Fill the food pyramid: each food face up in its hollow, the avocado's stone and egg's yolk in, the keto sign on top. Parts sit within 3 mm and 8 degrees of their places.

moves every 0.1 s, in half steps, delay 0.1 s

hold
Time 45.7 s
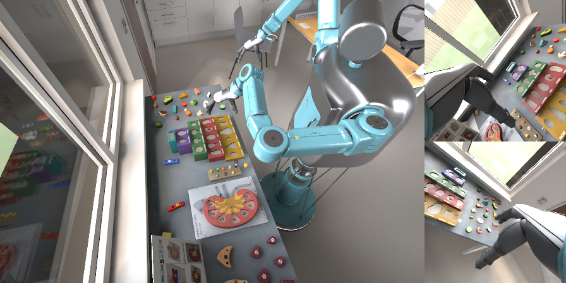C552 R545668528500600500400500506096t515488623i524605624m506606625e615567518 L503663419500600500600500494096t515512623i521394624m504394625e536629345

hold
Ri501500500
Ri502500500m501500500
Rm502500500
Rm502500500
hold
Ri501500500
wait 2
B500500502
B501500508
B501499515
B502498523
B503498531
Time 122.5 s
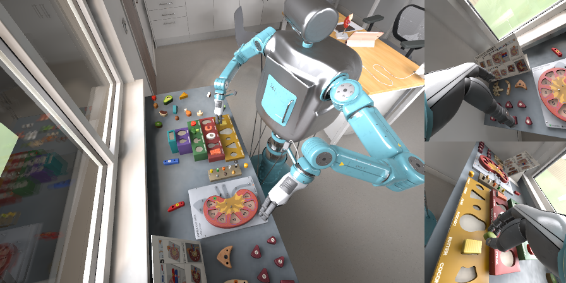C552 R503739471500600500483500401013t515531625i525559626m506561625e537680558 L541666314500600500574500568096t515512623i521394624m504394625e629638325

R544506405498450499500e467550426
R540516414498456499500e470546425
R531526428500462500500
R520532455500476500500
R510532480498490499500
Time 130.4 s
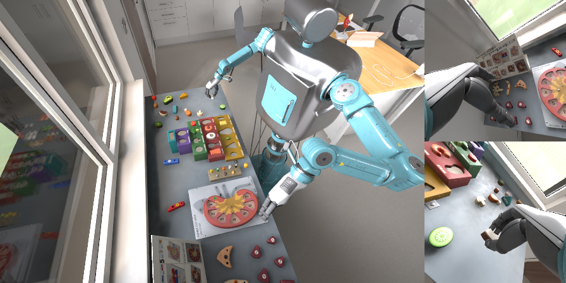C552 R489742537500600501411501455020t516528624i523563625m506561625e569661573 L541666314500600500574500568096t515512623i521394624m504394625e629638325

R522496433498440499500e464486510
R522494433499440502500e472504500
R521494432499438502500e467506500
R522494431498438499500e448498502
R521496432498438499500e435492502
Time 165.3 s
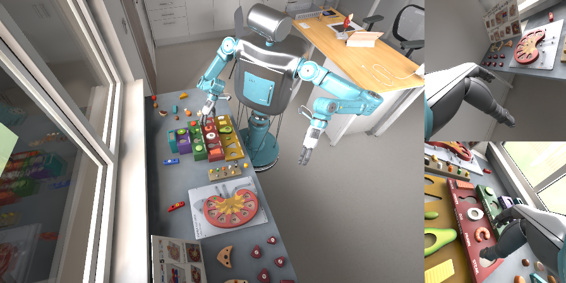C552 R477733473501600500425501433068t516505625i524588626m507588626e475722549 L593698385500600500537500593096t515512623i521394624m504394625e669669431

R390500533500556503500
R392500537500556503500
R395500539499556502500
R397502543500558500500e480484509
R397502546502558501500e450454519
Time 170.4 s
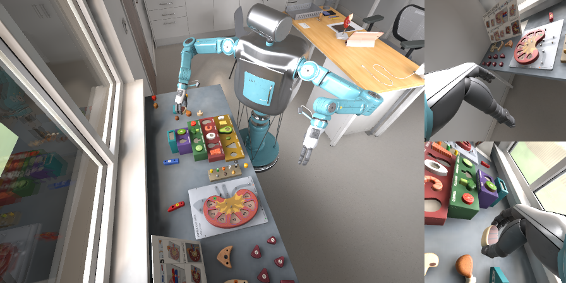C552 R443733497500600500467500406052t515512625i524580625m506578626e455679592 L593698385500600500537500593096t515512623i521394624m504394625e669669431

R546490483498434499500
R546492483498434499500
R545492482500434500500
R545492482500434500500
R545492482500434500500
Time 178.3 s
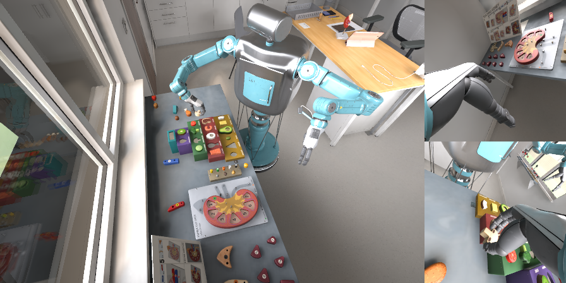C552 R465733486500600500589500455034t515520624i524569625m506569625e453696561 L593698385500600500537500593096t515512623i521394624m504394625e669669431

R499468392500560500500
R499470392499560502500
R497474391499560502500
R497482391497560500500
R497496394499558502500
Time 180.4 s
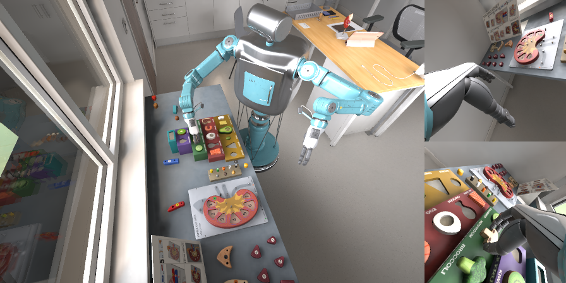C552 R465737439500600500523500403034t515519625i524569625m506569625e460700533 L593698385500600500537500593096t515512623i521394624m504394625e669669431

R500508500
hold
hold
R500500500
R500492500
R500488500
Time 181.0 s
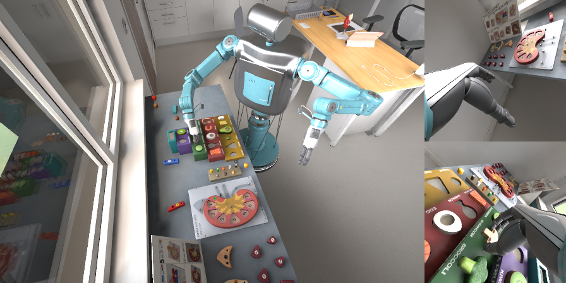C552 R465738439500600501523501403034t515519625i524569625m506569625e460700532 L593698385500600500537500593096t515512623i521394624m504394625e669669431

R500486500
hold
hold
hold
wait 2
R500500500500498500500
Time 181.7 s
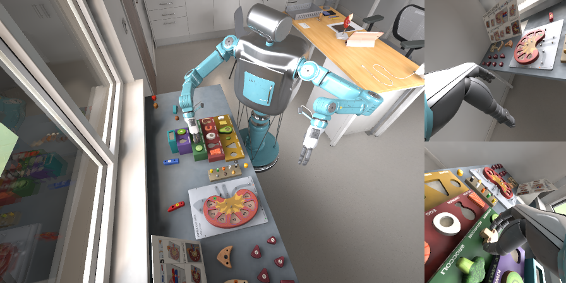C552 R465736439500600500523500403034t515519625i524569625m506569625e460700532 L593698385500600500537500593096t515512623i521394624m504394625e669669431

hold
R500502500500498500500
R500504500
R500508500
R500508500
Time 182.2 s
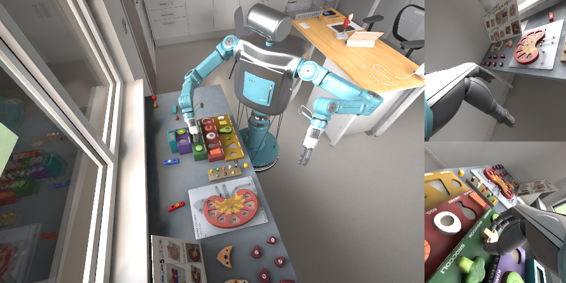C552 R465737439500600500525500403034t515519625i524569625m506569625e460700532 L593698385500600500537500593096t515512623i521394624m504394625e669669431

R500508500
R500508500
R500506500
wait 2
R500504500t501506499i500497499m500497499
Rt500501500i500500501m500499500
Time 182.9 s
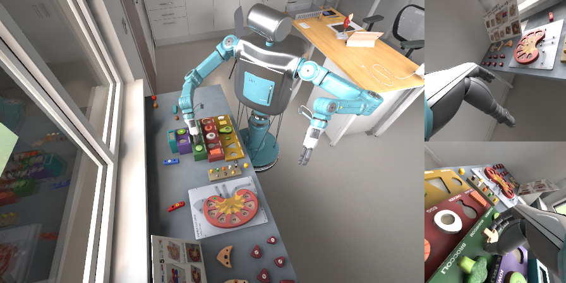C552 R465738439500600500525500403035t515519625i524569625m506569625e460700532 L593698385500600500537500593096t515512623i521394624m504394625e669669431

Rt500499500i500501500m500501500
Rt500498500i500502500m500502500
R500502500t500498500i500503500m500503500
R500498500t500497500i500504500m500503500
R499484502t500494500i500510500m500507500
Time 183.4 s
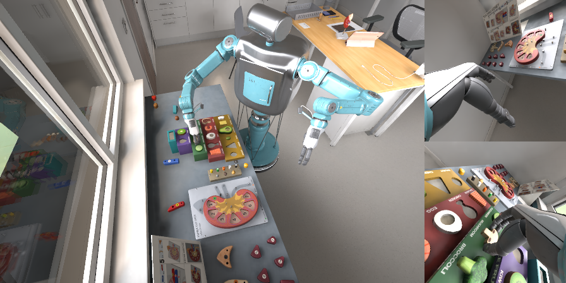C552 R465738439500600500525500403039t515517625i524570625m506572625e460700532 L593698385500600500537500593096t515512623i521394624m504394625e669669431

R496466502t500496500
R483450509500508500500t501499500i500505500
R464442517500516500500t501502500m500502500
R438450530500528500500
R418466542500538500500
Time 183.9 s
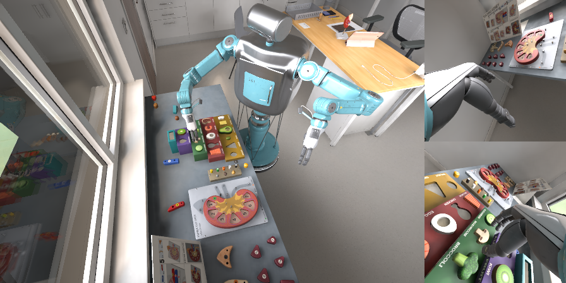C552 R459727442500600500517500401050t515514625i524579626m506578625e456696536 L593698385500600500537500593096t515512623i521394624m504394625e669669431

R408480552500544500500
R407492556500546500500
R409500561500546500500e483488558
R410502562500548500500
R414502567500548500500
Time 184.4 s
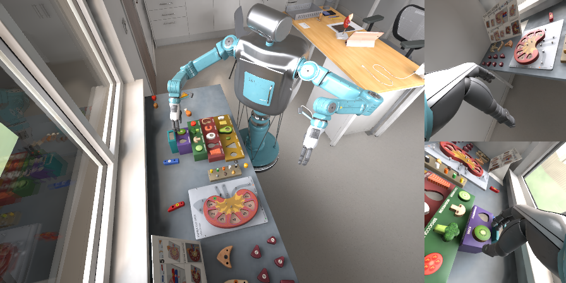C552 R435723457500600500475500403049t515515625i524579626m506579625e452693551 L593698385500600500537500593096t515512623i521394624m504394625e669669431

R417504570500548500500
R420502572500548500500
R422502576502550501500
R424504580502550501500
R427504583500550500500
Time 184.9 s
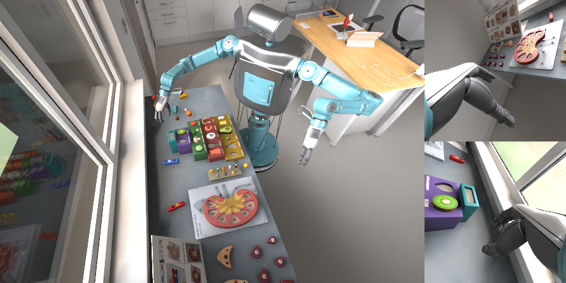C552 R413724476500600500435500424049t515515625i524579626m506579625e450690564 L593698385500600500537500593096t515512623i521394624m504394625e669669431

R433504585500550500500
R438502588502550501500
R441502591502550501500e501478544
R444502593502550501500
R449504597500550500500
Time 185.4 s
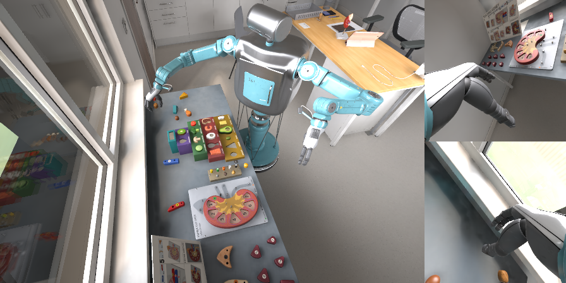C552 R396725500500600500407500462049t515515625i524579626m506579625e451686576 L593698385499600500537500593096t515512623i521394624m504394625e669669431

R453504598500548500500
R458502599500548500500
R461502601501548498500
R465504602503548500500
R469506603502548501500
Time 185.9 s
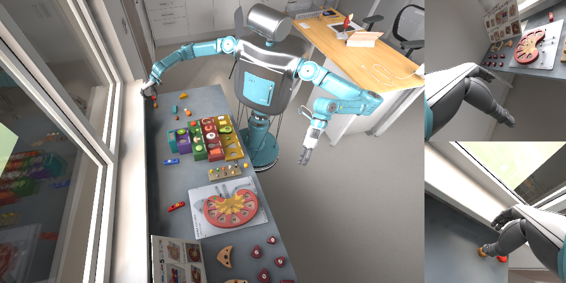C552 R384726527501600500400501507049t515515625i524579626m506579625e452680586 L593698385499600500537500593096t515512623i521394624m504394625e669669431

R474510604502546501500
R478520602500544500500
R485536587500536500500
R489550565500528500500
R494568536
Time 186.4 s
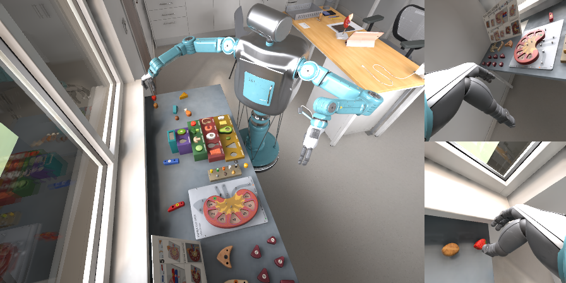C552 R378732553500600499410500544049t515515625i524579626m506579625e454676592 L593698385499600500537500593096t515512623i521394624m504394625e669669431

R499582512503504500500
R500570500
R501548498500500500500
R500522500
hold
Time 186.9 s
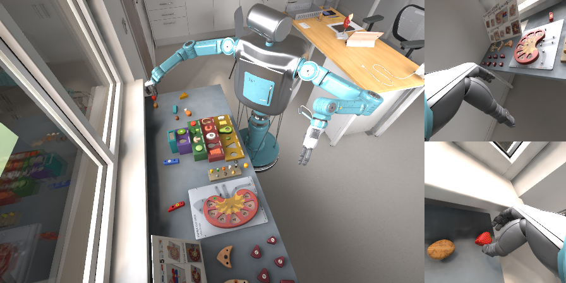C552 R377748556500600500412500548049t515515625i524579626m506579625e455684589 L593698385500600500537500593096t515512623i521394624m504394625e669669431

hold
R501500498
Re497492500
R500500500
hold
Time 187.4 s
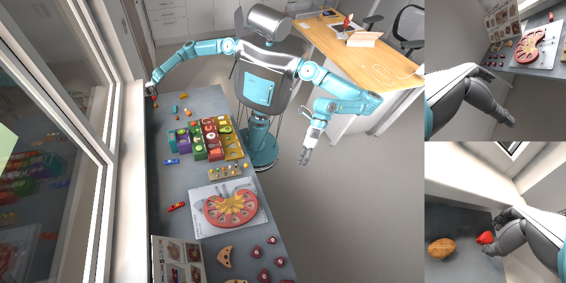C552 R378748556500600500412500548049t515515625i524579626m506579625e455683589 L593698385500600500537500593096t515512623i521394624m504394625e669669431

hold
R499508502500498500500t500506500i500495500m500495500
R499516502500496500500
R499518502i500494500m500495500
R497516500t500505500i500494500m500495500
R500514500t500505500i500494500m500495500
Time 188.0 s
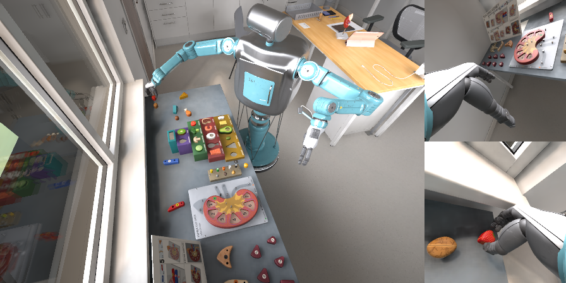C552 R377751556500600500411500546038t515520625i524573626m506573625e455684589 L593698385500600500537500593096t515512623i521394624m504394625e669669431

R500512500i500494500m500495500
R500508500t500505500i500494500m500495500
Rt500503499i499498499m500499499
Rt500507498i499498499m500498499
Rt501511497i499496498m500497498
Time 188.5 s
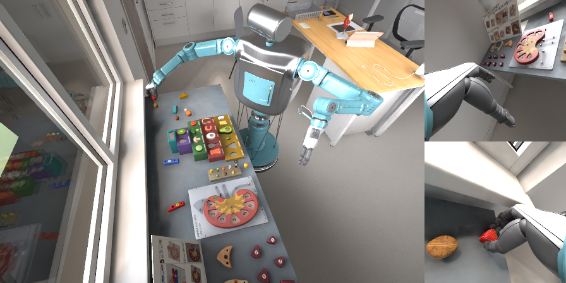C552 R377753556500600500411500546031t515523625i524568626m506569625e455685588 L593698385500600500537500593096t515512623i521394624m504394625e669669431

Rt501511498m500496499
R500498500i499494499m500495499
R500486500t501510498
R500466500502500501500
R500436500
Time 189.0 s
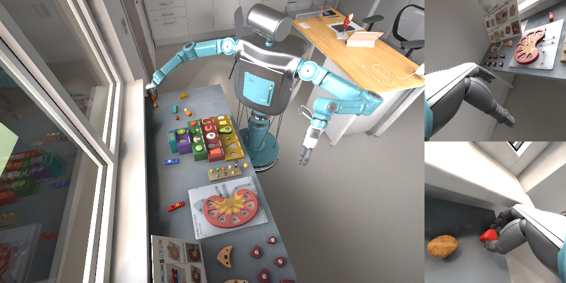C552 R377751556500600500411500546029t515524624i524568625m506569625e455683589 L593698385500600500537500593096t515512623i521394624m504394625e669669431

R500414497
R499408492500498500500
R500416477498494499500
R502436448498486499500
R505454420500480500500
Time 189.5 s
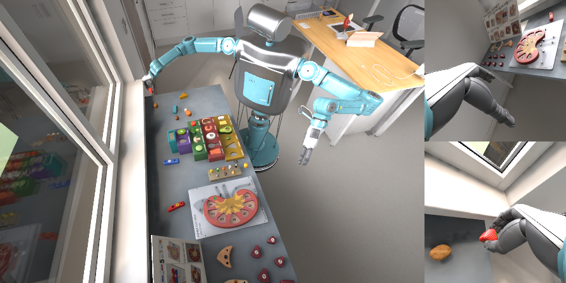C552 R377730552500600500410500544029t515524624i524568625m506569625e454676591 L593698385500600500537500593096t515512623i521394624m504394625e669669431

R507472401501476498500
R509480395501474498500
R514488392500472500500
R519492392499470502500
R523494393500470500500
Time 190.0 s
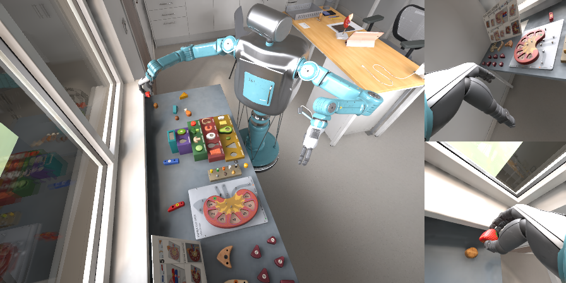C552 R380723525500600500402500521029t515524624i524568625m506569625e450685575 L593698385500600500537500593096t515512623i521394624m504394625e669669431

R526494396500472500500
R531494397500470500500e495508445
R535492398500470500500
R541492400498470499500
R545494401497468500500
